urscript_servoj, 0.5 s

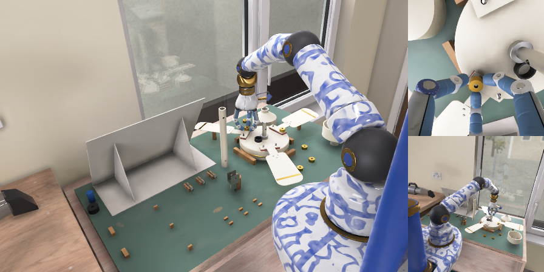R joints 24 60 11 61 -12 59 -137, 636 -189 101, 0 0 -100, -58 82 0, 26, tips 0 -21 146, 18 10 146, -18 10 146. Torso joints 570. Base. Camera -174 554 733, 72 -47 -52, -58 -81 -8
servoj([0.4129, 1.0530, 0.1966, 1.0652, -0.2009, 1.0380, -2.3996])
rq_move(209)
set_thumb([0.000, -0.021, 0.146])
set_index([0.018, 0.010, 0.146])
set_middle([-0.018, 0.010, 0.146])
set_torso([0.570])
set_base([0.000, 0.000, 0.0000])

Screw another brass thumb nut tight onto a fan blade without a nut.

servoj([0.4749, 1.0666, 0.3242, 1.0672, -0.3282, 1.0522, -2.9414])
rq_move(249)
set_thumb([0.000, -0.014, 0.145])
set_index([0.010, 0.005, 0.143])
set_middle([-0.009, 0.005, 0.144])
set_base([0.000, 0.000, -0.0002])
